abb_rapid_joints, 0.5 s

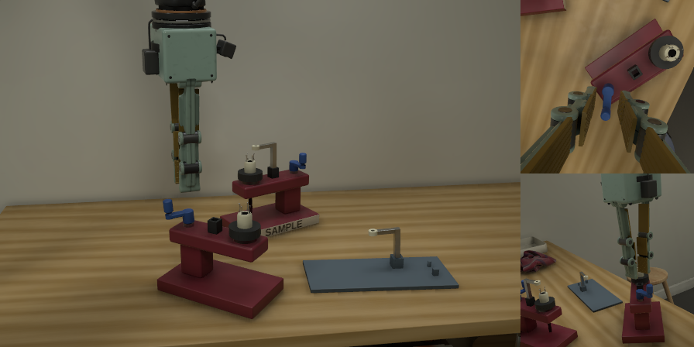R joints -36 31 125 4 25 21, 517 365 205, -1 2 -100, 20 -98 -3, 32. Torso joints 166. Camera 522 -557 510, 12 94 -32, 99 -13 0
MoveAbsJ [-36.0,30.5,124.6,3.6,24.6,21.3], vmax, fine, tool0;
g_MoveTo 32.5;
Set_torso [165.9];

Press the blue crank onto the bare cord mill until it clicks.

MoveAbsJ [-36.8,31.9,124.7,0.3,23.5,23.9], vmax, fine, tool0;
